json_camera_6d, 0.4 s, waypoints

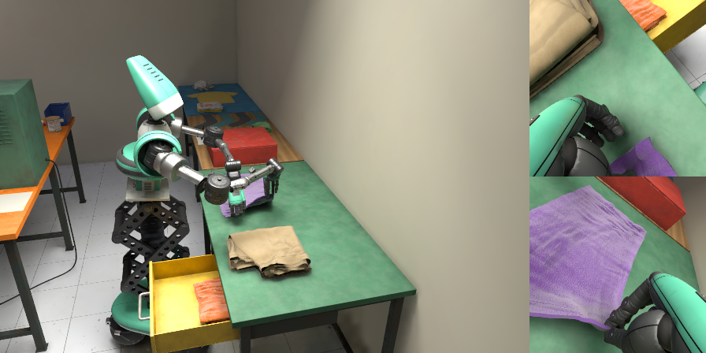R 13 86 2001, -2 90 43, -13 -43 89, 0, tips 15 38 125, 21 50 126, 8 51 126, -12 47 121, -27 49 110. L -155 160 1955, -12 68 72, -27 -72 64, 43, tips 14 -18 124, 21 -75 126, 4 -76 126, -13 -75 121, -28 -78 109. Base. Camera 1841, 1 -90 -43
{"right": {"position": [0.013, 0.086, 2.001], "rotation": [-0.991, 0.037, -0.131, -0.135, -0.434, 0.891], "gripper": 0.000, "thumb": [0.015, 0.038, 0.125], "index": [0.021, 0.050, 0.126], "middle": [0.008, 0.051, 0.126], "ring": [-0.012, 0.047, 0.121], "little": [-0.027, 0.049, 0.110]}, "left": {"position": [-0.155, 0.160, 1.955], "rotation": [-0.956, 0.114, -0.269, -0.266, -0.724, 0.636], "gripper": 0.043, "thumb": [0.014, -0.018, 0.124], "index": [0.021, -0.075, 0.126], "middle": [0.004, -0.076, 0.126], "ring": [-0.013, -0.075, 0.121], "little": [-0.028, -0.078, 0.109]}, "base": [0.000, 0.000, 0.000]}

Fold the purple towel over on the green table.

{"right": {"position": [0.013, 0.086, 2.001], "rotation": [-0.991, 0.034, -0.131, -0.133, -0.438, 0.889], "gripper": 0.000, "thumb": [0.020, 0.078, 0.104], "index": [0.019, 0.028, 0.115], "middle": [0.005, 0.038, 0.120], "ring": [-0.012, 0.047, 0.121], "little": [-0.027, 0.050, 0.110]}, "left": {"position": [-0.155, 0.165, 1.956], "rotation": [-0.956, 0.116, -0.268, -0.266, -0.726, 0.634], "gripper": 0.043, "thumb": [0.015, -0.018, 0.124], "index": [0.021, -0.075, 0.126], "middle": [0.003, -0.076, 0.126], "ring": [-0.013, -0.076, 0.122], "little": [-0.027, -0.078, 0.109]}, "base": [0.000, 0.000, 0.000]}
